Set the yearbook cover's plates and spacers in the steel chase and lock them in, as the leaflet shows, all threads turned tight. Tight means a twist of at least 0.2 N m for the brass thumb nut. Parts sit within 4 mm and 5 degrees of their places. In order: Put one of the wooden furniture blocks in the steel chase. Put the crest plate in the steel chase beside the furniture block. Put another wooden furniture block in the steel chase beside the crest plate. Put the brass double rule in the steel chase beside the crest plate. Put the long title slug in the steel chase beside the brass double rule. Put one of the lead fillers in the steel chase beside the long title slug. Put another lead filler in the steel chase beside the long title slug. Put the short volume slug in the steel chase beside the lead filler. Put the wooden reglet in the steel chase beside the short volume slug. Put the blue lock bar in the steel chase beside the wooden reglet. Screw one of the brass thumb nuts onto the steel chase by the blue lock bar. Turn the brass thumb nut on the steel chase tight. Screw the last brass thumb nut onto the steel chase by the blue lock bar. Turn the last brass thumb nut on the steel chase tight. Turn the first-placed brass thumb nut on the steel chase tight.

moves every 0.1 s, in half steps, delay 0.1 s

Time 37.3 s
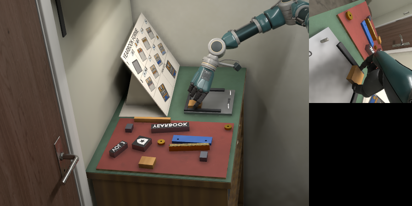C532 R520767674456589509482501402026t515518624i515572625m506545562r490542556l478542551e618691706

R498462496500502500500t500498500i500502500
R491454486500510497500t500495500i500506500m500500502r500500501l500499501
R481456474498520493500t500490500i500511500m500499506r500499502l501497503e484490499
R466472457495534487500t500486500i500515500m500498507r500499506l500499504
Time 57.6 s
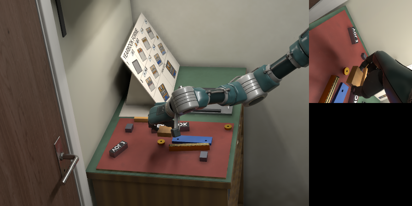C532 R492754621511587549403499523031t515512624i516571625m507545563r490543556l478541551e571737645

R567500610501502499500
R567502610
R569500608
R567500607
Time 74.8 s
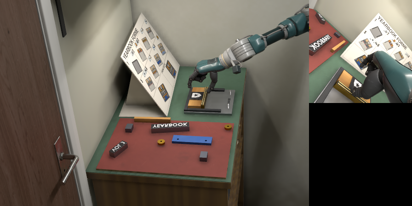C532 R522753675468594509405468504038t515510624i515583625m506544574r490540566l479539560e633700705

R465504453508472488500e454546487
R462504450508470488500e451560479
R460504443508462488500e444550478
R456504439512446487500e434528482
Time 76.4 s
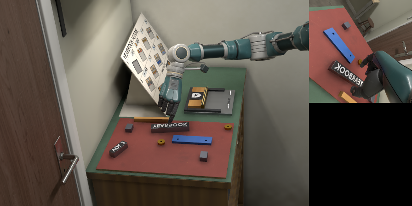C532 R494759639472596501499501400038t515510624i515583625m506544574r490540566l479539560e583718683

R503502497
hold
hold
Re497508494
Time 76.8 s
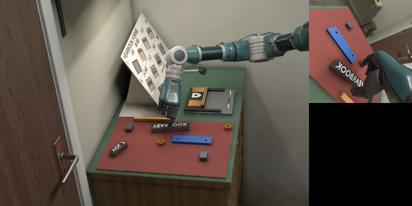C532 R494759639472596501501502400038t515510624i515583625m506544574r490540566l479539560e583718683

Re498522484
Re499534475
Re498538468
Re496538466
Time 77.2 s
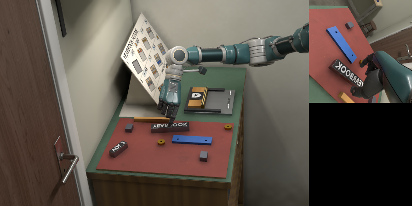C532 R494759639472596501500501400038t515510624i515583625m506544574r490540566l479539560e583724678

R501500499e496536463
R503500500e495530468
Re495514482
hold
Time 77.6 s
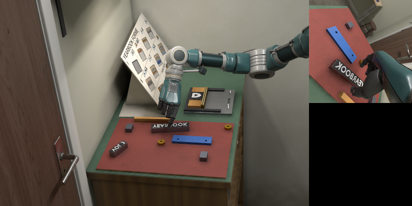C532 R494760639472596501500501400038t515510624i515583625m506544574r490540566l479539560e583730672

hold
hold
R501506499t500505500i500495500
R501516499t500506500
R503520497i500495500
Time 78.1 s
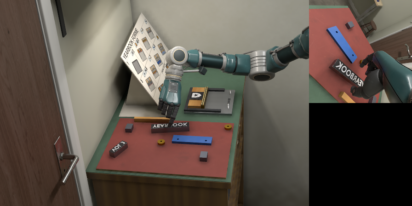C532 R494761639472596501500501400035t515513624i515581625m506544574r490540566l479539560e583731672

R501518496t500504500i500495500
R501518496i500495500
R503518497t500503500i500495500
R503516497t500503500i500495500
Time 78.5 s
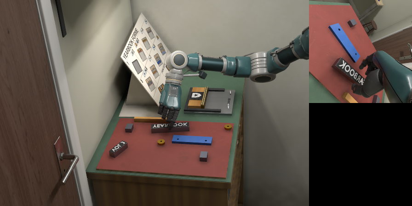C532 R494765639472596501500501400027t515517624i515575625m506544574r490540566l479539560e584732671

R501514499t500504500i500495500
R501508499i500495500
Rt500504500i500495500
Ri500495500
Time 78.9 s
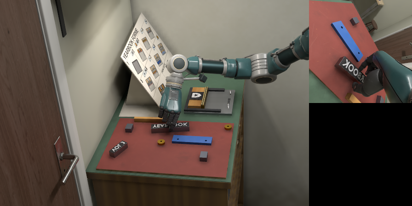C532 R494768639472596501500501400020t515521624i516568625m506544574r490540566l479539560e584733671

Rt500504500i500495500
Ri499500500
Rt500504500
hold
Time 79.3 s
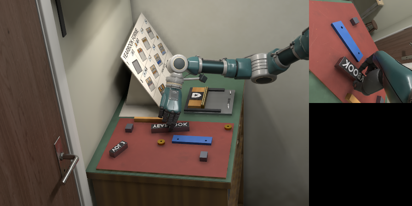C532 R494768638472596501500501400015t516525624i515567626m506544574r490540566l479539560e584733671

R501500499t499499500i500498499
Rt501514497i503482495m500499499r500500499l500501499
R503496497t503530489i506468487m500500497r500500497l500500497
R503486500t505540481i508460479m500500497l501500497
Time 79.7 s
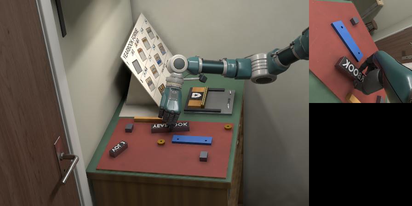C532 R494768638472596501500501400012t515527624i515564625m506544573r490540565l479539558e584733671

R503470500t505540481m500500497r500500497l501500497
R504450498500502503500t504541481i508461479m500500497r500500497l501501497
R519438504500512503500m500500497
R537434513501524501500i508460478m500500497r500500497l500500498
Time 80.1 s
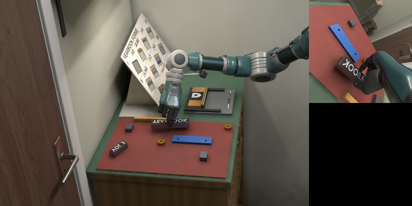C532 R495760639472596502497501400011t516528624i515564625m507544569r490540561l479540555e585731674

R560454526501540501500t504540480m500500497l500500498
R576480536500554503500m500500497r500501497l500500498
R589496542500566503500e622518543
R595494548500572503500t504539481m500500497r500501498l500501499e628512536
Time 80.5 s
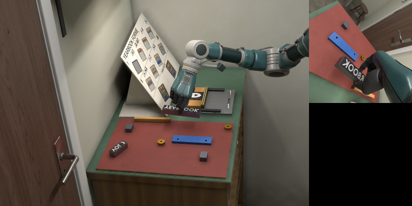C532 R510755648473595513459501409010t516529624i515565625m507544565r490541558l479540552e605734683

R589494551502576504500e620508525
R580494555503576503500e604508509
R564494560504576501500m500501499r500501499l500501499e582514495
R553494566504578501500e560520483
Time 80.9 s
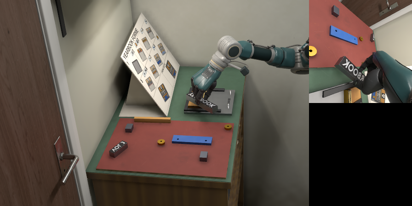C532 R528754661482595527417500445011t516529624i515564625m507544563r490541557l478541551e628736685

R543496571504578501500
R536496572503576500500r499501499
R526496566503568500500
R522500556504558498500
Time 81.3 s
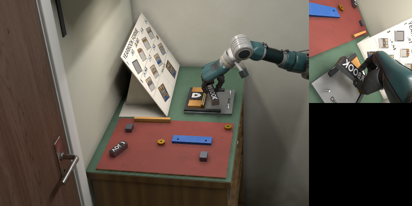C532 R536754677499594533400500496011t516529624i515564625m507545562r490543556l478542551e634741681

R515514539504542498500
R511526524504528498500
R505520510
hold
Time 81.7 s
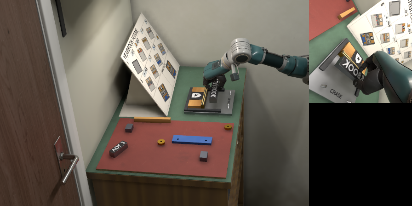C532 R539759684507594535402501518011t516529624i515564625m507545562r490543556l478542551e634743677

R503496497500500500500
hold
hold
R500500497
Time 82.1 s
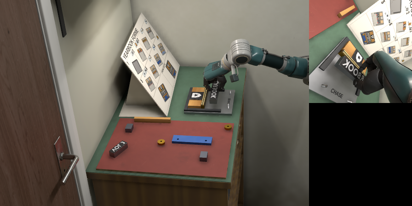C532 R539759684507594535402501518011t516529624i515564625m507545562r490543556l478542551e635743677

R500504497503498500500
R500512497
R501516499
R503520497
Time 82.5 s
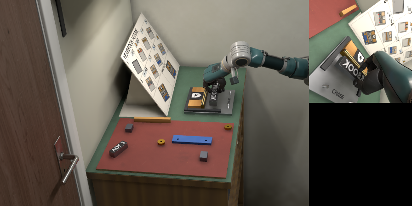C532 R539762684507593536402501518011t516529624i515564625m507545562r490543556l478542551e636744677

R501518496
R501510493
R500502489
R500498492496500502500
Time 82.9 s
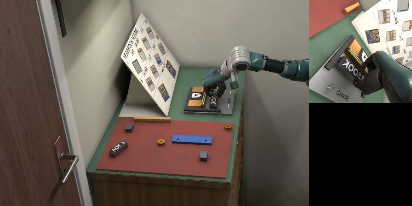C532 R538765683507593536402501518011t516529624i515564625m507545562r490543556l478542551e637745675

R503500497492500503500
R503502500490500502500
R503502500490500502500
R501498499
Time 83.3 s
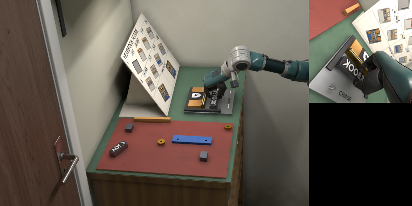C532 R539767683506595529402500518011t516529624i515564625m507545562r490543556l478542551e638745675

hold
hold
R501502499t502521493i504478492
R501502499500500500500t500499500i500499500
Ri500501500
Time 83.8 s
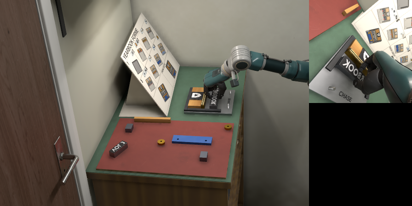C532 R539767683505596529402500518013t516527624i516565625m507545562r490543556l478542551e638745675

R501498499t500499500i499501500
R501484499t500499500i500502500
R503472497500498500500t500498500i500502500
R504474496503488500500t500495500i500505500m500499504r500500503l500499503
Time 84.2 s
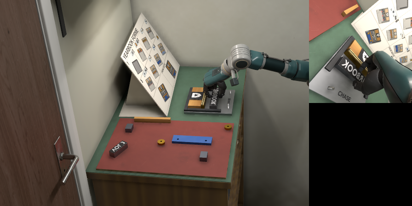C532 R539764683505596528401501517016t516525624i515568626m507545562r490543556l478542551e637745676

R507484496503476500500t500496500i500504500m500498507r500499504
R511492497504460498500t500498500i500502500m500498508r500498507l501498506
R514498497507448498500m500500506l500499503
R514500497509438503500m500501505r500501503l500500503
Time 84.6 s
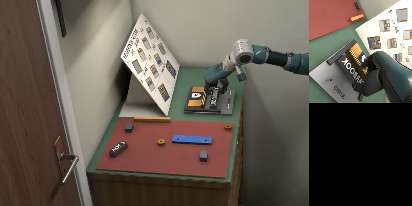C532 R540762683498595533401501490021t516521624i515572626m507543571r490541563l478540556e643738681

R515500495509432503500r500500502l500500502
R517498497509428503500r500500502
R517498497507428504500t499501500l501500501
R518500498506428505500r500499501l501500501e525448529
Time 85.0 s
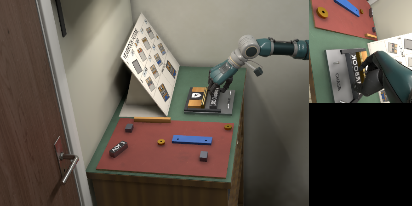C532 R543763683479592532419501442021t515522624i515572626m507544574r490541565l478540558e652725690

R517500499506428508500r500499501
R514500500506428508500
R514500500504432507500
R511500500503444506500
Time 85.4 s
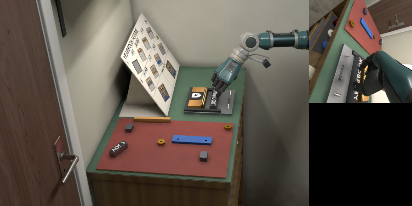C532 R546763683459589520458501409020t515522624i515572626m507544574r490540566l479540559e653718694

R510502498502456504500
R507514498502470504500
R503526500500484503500
R496526499500494500500
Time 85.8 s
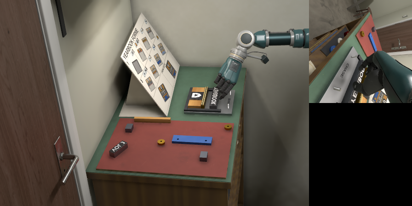C532 R547766683453588510480501402020t515522624i515572626m507544574r490540566l479540559e651719695

R489520500
R482512502
R475504504
R475498504
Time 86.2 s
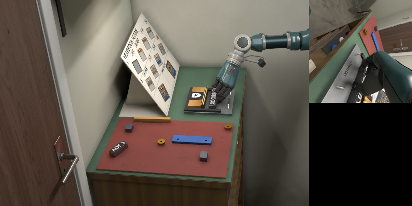C532 R543769683453588510481501402020t515523624i516571626m507544574r490540566l479540559e647719695

R477498504i499500500
R487498502
Rt498499500
hold
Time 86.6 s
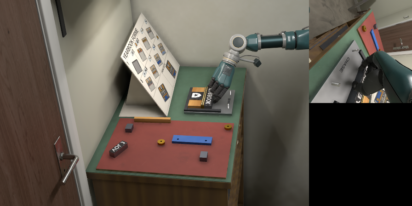C532 R540769684454588510481501402020t517523624i515572626m507544574r490540566l479540559e644719696

Rt497499500
Rt497496500i499503499
R503490497t497489500i499509499
R511478497t496481500i498517500
R513466495t496480499i499517500
R508458491t499490499i500506500
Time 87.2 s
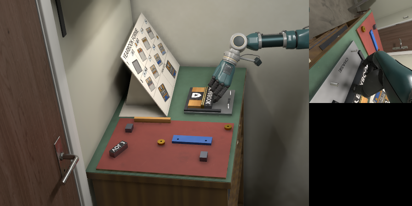C532 R541766684453588510481501402040t514509624i514585625m507544574r490540566l479540559e646718696

R501460476500500503500t501500500i501499500
R496468455502500504500t502504500e503492503
R494482431502500507500e501496501
R489494413502500507500t501502500e493504499
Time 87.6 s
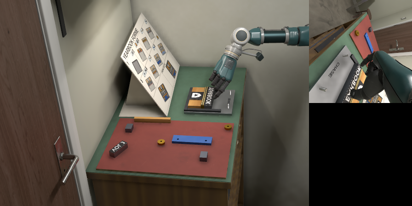C532 R541758677451587511481501402044t514506624i515587625m507544574r490540566l479540559e646716697

R471500402500500508500
R449498400502500510500
R424498418502500510500e421526497
R408498441500498508500e406546480
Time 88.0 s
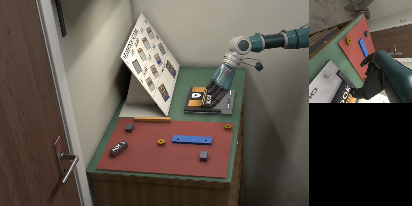C532 R532758657446583512481502402043t515507624i515587625m507544574r490540566l479540559e635719698

R394500458500498508500e397556466
R384500468e393554457
R379498477500500506500
R379496483500500506500
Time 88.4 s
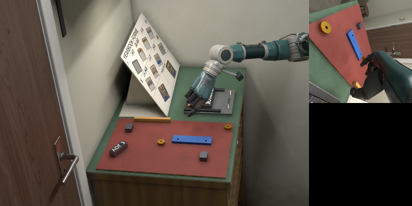C532 R508758649442581512482502402043t515507624i515587625m507544574r490540566l479540559e612729689

R379498485500500506500
R379498485500500506500
R379498485502500507500
R382498485
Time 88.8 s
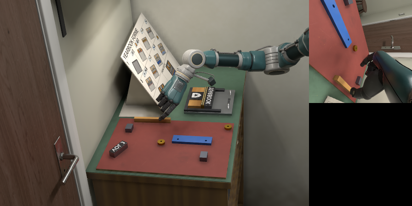C532 R482757646439579512482502402043t515507624i515587625m507544574r490540566l479540559e589731677

R396498488502500504500
R415500489502500504500
R440508491502500504500
R462518494
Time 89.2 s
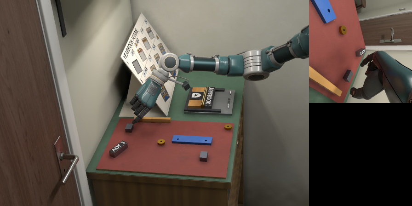C532 R461757643437577513483502402043t515507624i515587625m507544574r490540566l479540559e573726666

R481516496
hold
hold
hold
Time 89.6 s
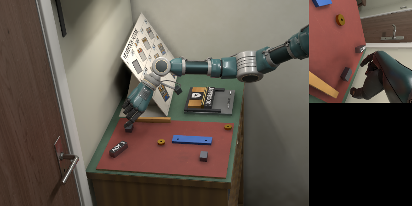C532 R457760643437576513483502402043t515507624i515587625m507544574r490540566l479540559e571726664

R501508499t500502500i500498500
R501516499t500506500i500495500
R501520499i500495500
R503518500t500505500i500495500
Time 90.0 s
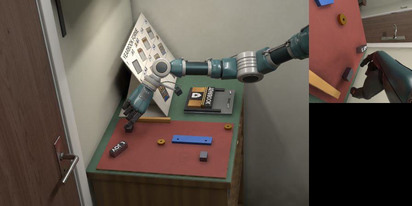C532 R457762643437576513483502402038t515511624i515583625m507544574r490540566l479540559e571726663

R501518499499498501500t500504500i500495500
R503516497t500504500i500495500
R503516497i500495500
R503516497t500503500i500495500
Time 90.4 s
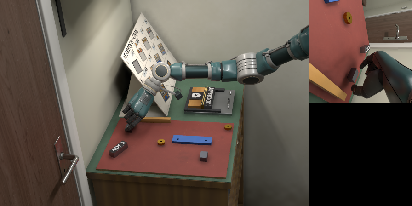C532 R456766643436576512483502401030t515516624i515577625m507544574r490540566l479540559e571727662

R503510500t500504500i500495500
Ri500495500
Rt500504500i500495500
R503498497i500495500
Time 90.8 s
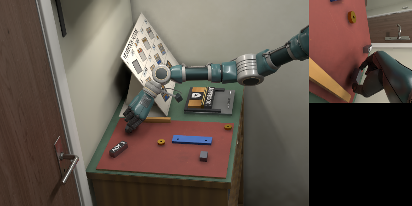C532 R456768643436576512483502401023t515520624i515571625m507544574r490540566l479540559e571728661

Rt500503500i500499500
Rt500503501i500501500
Rt500499500i500499500
Rt501514497i502483496m499500499r500500499l500500499
Rt503530490i505468488m500500497r500500497l500500498
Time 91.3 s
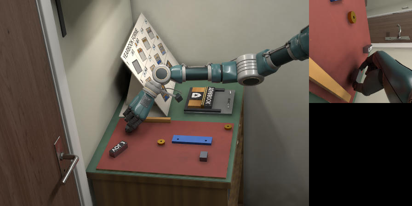C532 R456768643436576512483502401019t515522624i515569626m507544574r490540566l479540559e571728661

R503496497t504541483i507460480l501500497
Rm500500497r500500497
Rt504541482i506460479m500500497r500500497l501501498
Rt505541482m500500497l500500498
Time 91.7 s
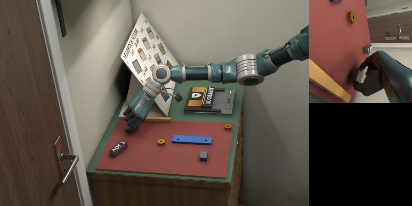C532 R456768643436576512483502401016t515524624i516566625m506544570r490540562l479540556e571728661

Rm500500497r500500497l500500498
R503494497
R503490497m500500497r500501497l500501498
R503480497
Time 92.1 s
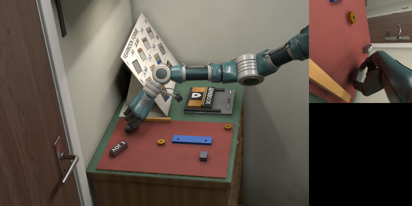C532 R456768643436576512483502401015t515525624i516567625m507544567r490540559l479540554e571727661

R504468498m500500497r500501498l500501498
R511454500
R523442502
R541448506m500501499r500501499l500501499
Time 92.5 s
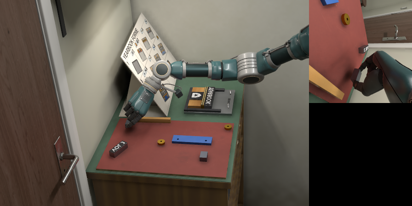C532 R458760643436576512483502401015t515525624i516567625m507544563r490541557l478541551e572726665

R565470509
R588488514
R607494518r500502499
R615498520500500500500
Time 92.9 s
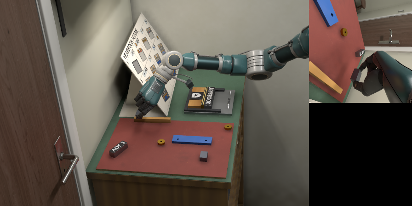C532 R473755646436576512483502401016t515525624i516567625m507545563r490542556l478542551e588731677

R620500522
R620500525
R618498526
R617498533
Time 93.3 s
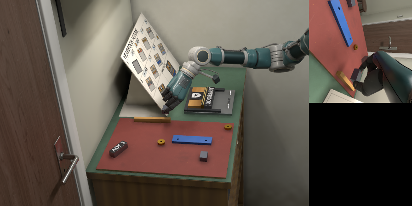C532 R498755652436576512482501402016t515525624i516567625m507545563r490543555l478542551e612729689

R616500537
R612500542e618458532
R608498549e616486502
R598500551500502500500e607502485
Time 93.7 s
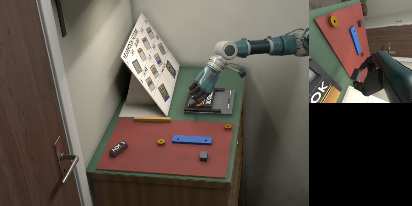C532 R523755661436576512482501402016t515525624i516567625m507545563r490543555l478542551e638722696

R582504547
R561512535
R539524523
R520526514
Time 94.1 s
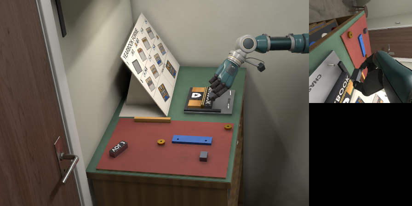C532 R539757670436576512481500402016t515525624i516567625m507545563r490543555l478542551e653723691

R507514507
hold
R501500499501500499500
hold
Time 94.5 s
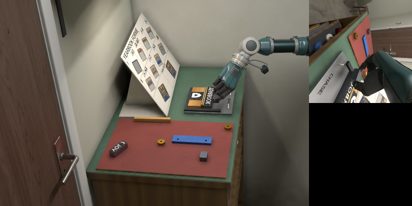C532 R540760671436576513481500402016t515525624i516567625m507545563r490543555l478542551e653724691

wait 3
R500498497
hold
hold
Rt506540482
hold
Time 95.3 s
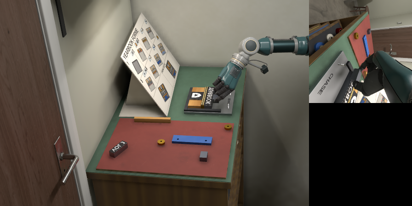C532 R540760671437576513481501402016t515525624i516567625m507545563r490543555l478542551e653724691

hold
R501502499497500500500
R501506499496500499500
R501516496
